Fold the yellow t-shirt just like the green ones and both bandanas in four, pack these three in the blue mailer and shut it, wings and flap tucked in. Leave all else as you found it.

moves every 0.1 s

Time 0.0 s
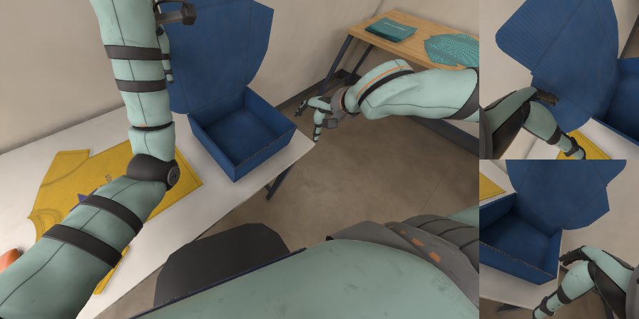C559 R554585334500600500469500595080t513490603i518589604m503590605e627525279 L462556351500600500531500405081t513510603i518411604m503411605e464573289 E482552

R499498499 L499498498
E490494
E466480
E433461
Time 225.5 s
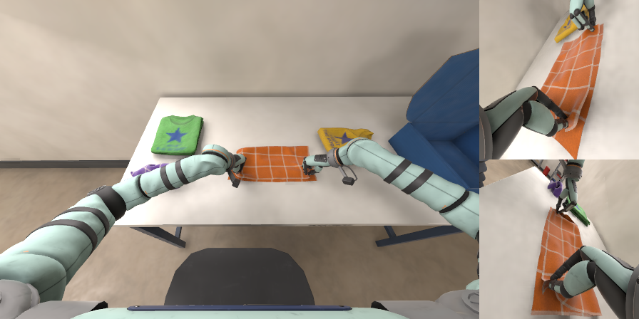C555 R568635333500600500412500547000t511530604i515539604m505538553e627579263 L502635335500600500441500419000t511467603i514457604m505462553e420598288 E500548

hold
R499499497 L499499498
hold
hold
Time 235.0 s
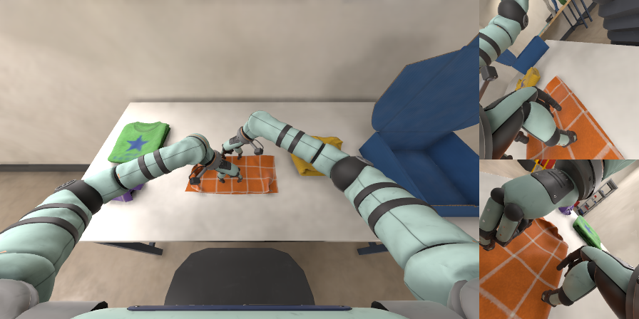C555 R495632349500600500400500504028t512511605i513567605m505537562e572585302 L495633323500600500400500497028t513489604i513433605m505464562e409591288 E500548

L502498500
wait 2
L500499499
hold
R501501499 L500501498
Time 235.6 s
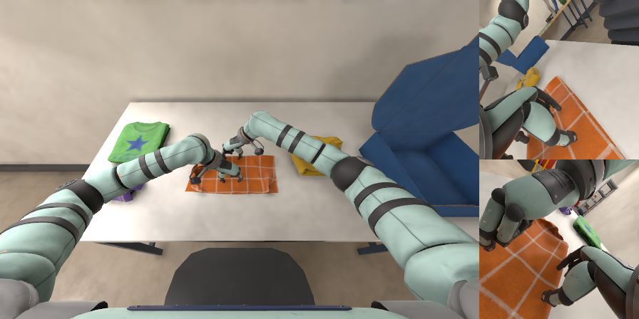C555 R495632349500600500400500504028t512511605i513567605m505537562e572585302 L496633323500600500400500497028t513489604i513433605m505464562e409591288 E500548

R501505500 L500504498
R500507500 L501507498
R500508499 L501508497
R501508499 L501508497
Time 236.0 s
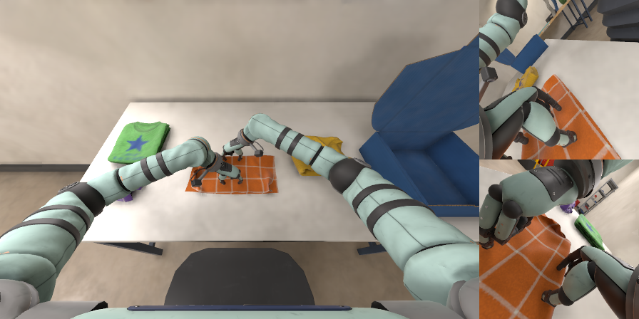C555 R495636350500600500400500504028t512511605i513567605m505537562e571587301 L496636323500600500400500497028t513489604i513433605m505464562e410592287 E500548

R501508499 L501508498
R500506499 L501505498500500499500
L500501498
hold
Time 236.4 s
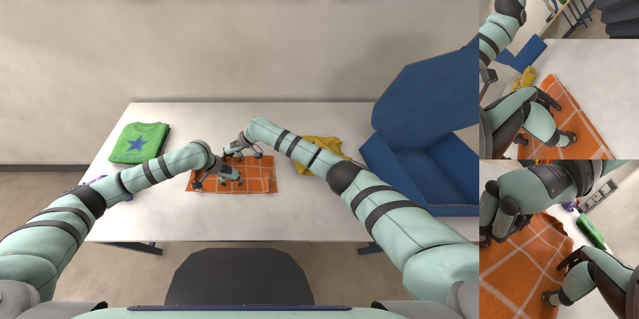C555 R495638350500600500400500504029t512511605i513567605m505537562e570588301 L496638323501600500400501497029t512490604i513433605m505464562e410594287 E500548

hold
R501501499t501504500i500497500 Lt501496500i500503500
Rt500506500i500495500 Lt501494500i500505500
Li500505500
Ri500495500 Li500505500
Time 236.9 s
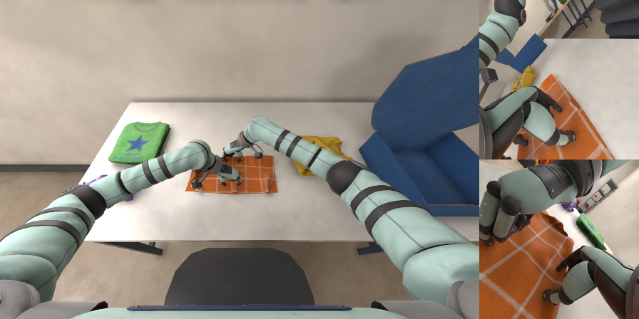C555 R496638350500600500400500504024t512514605i512564605m505537562e571588301 L496638323501600500400501497024t512487604i513437605m505464562e410594287 E500548

Rt500505500i500495500 Lt501495500i500505500
Rt501505500i501494500 Li500505500
Lt501495500i500505500
Rt500505500i500494500 Li500506500
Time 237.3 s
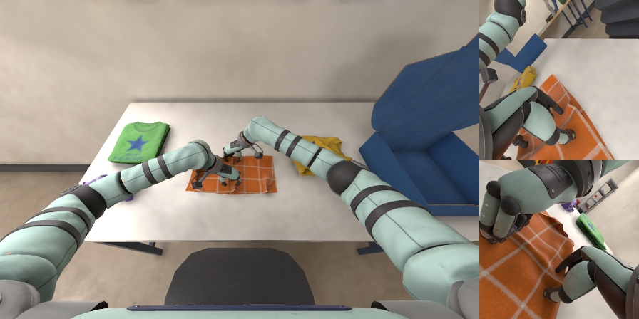C555 R496638350500600500400500504019t512517605i513560606m505537562e571588301 L496638323501600500400501497020t512486604i513442606m506464562e410594287 E500548

Rt501505500i500494500 Lt501495500i500506500
Rt500506500i500494500 Lt501495500i501506500
Rt500506500i500493500 Lt501494500i501507500
Rt500506500i500493500 Li501507500
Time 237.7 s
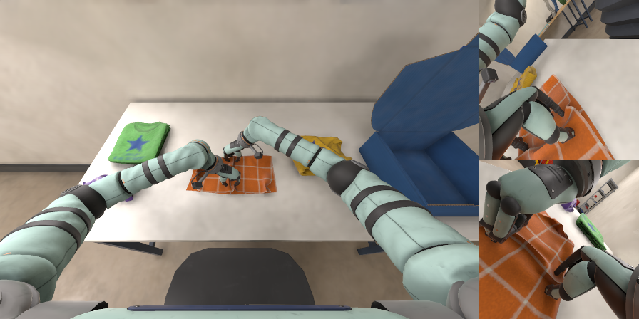C555 R495638350500600500400500504012t512521605i513555606m505537562e571588302 L496638323501600500400501497016t512483605i513446606m506464562e410594287 E500548

Rt501506499i501493499 Lt500494500i500508500
Rt500507499i501492499 Lt500494500i501509499
Ri501493500 Lt500494500i502511498
Rt500505500 Lt500495500i502511497
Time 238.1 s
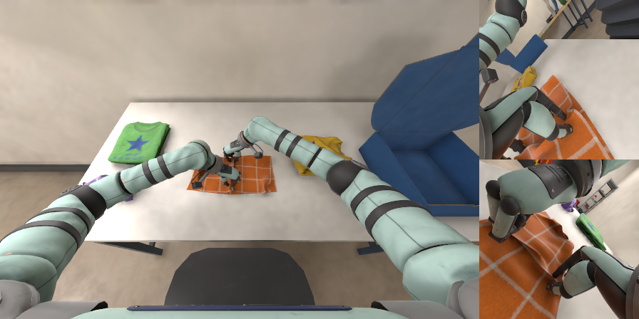C555 R495638350500600500400500504002t513527604i513548606m505537562e571588302 L496638323501600500400501497004t513477605i514456606m506464562e410594287 E500548

Rt500505500i500499499 Lt500494500
Rt500505500 Lt500494500
Rt500507499 Lt500497499i500499500
Rt500503499i500497499 Lt501489497i501508497m500500499
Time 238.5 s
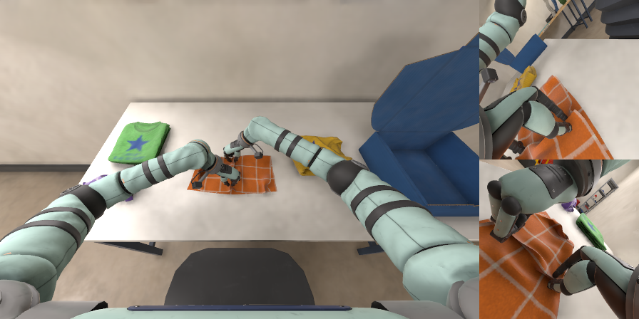C555 R496638350500600500400500504000t513530605i513548605m505537562e571588302 L496638323501600500400501497001t513474605i514458605m506464562e410594287 E500548

Rt501509497i502490497m500500499 Lt502481493i503517492m500500497
Rt502517493i503482493m500500497 Lt502477491i504522489
Rt502521491i504479490 Lm500500497
Rm500500497 Li504519490m500500497
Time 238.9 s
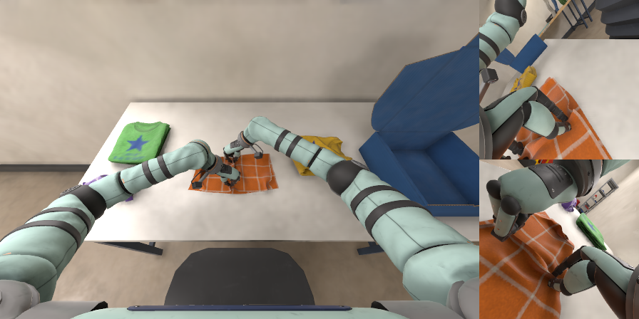C555 R496638350500600500400500504000t514532604i516544605m505537560e571588302 L496638323501600500400501497000t512473604i515461604m506464559e410594287 E500548

Rm500500497 Lt503476491i504520489
Lm500500497
Rm500500497
Rt503520491 Lm500500497
Rm500500498
Rm500500498 Lm500499498
Rm500500498
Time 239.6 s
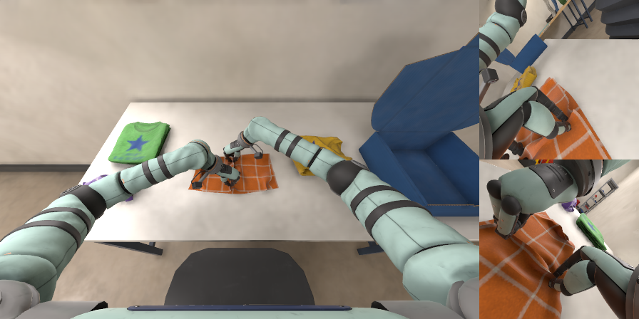C555 R496638350500600500400500504000t512532604i514544605m506537554e571588302 L496638323501600500400501497000t512473604i515461604m506463553e410594287 E500548

Rm500501498 L501499501m500499499
L501497501
L500496502
L500496504i504521488
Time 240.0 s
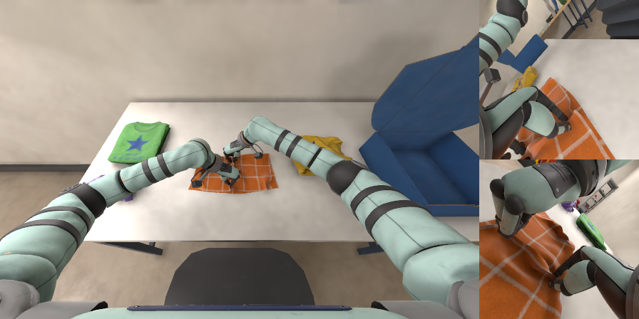C555 R495638350500600500400500504000t512532604i514544605m506538553e571588301 L496637324501600500400501497000t512472605i515461604m506462553e410593287 E500548

L500498505
L501498506
L501498505
Le503503499
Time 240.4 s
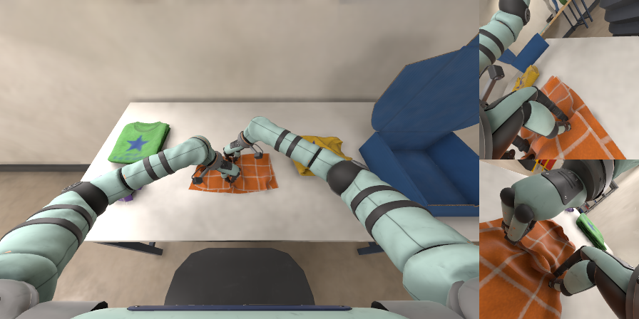C555 R495638350500600500400500504000t512532604i514544605m506538553e571588301 L496637326501600500400501497000t512472605i515461604m506462553e411593288 E500548

Lt503476491
hold
hold
L500498499t503479492i504518490
L500496499t502493497i501502498m500501504
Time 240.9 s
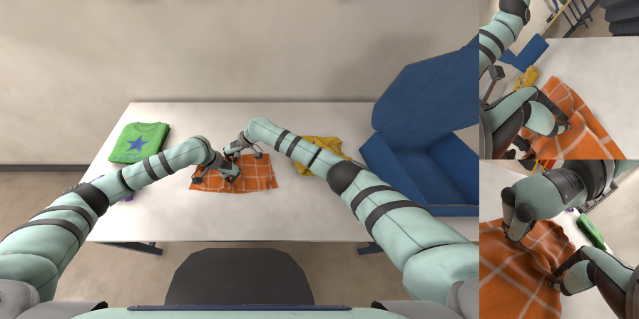C555 R495638350500600500400500504000t512532604i514544605m506538553e571588301 L496637326501600500400501497000t512472605i514460605m506462553e411593288 E500548

L500494499t501510500i499481502m500500505
L500493499t501519500i499474501m500502507
L501492499t500520500i498473500m500501506
L501492499t500512500i499486499m500500505
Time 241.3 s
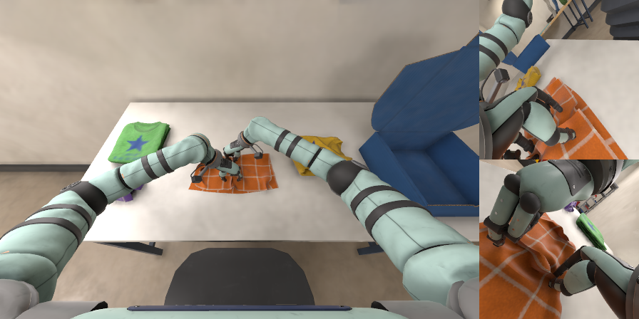C555 R496638350500600500400500504000t512532604i514544605m506538553e571588301 L496634326501600500400501497023t513486604i513437606m506464560e411592289 E500548

L501494498t500504500
L501496498
hold
hold
hold
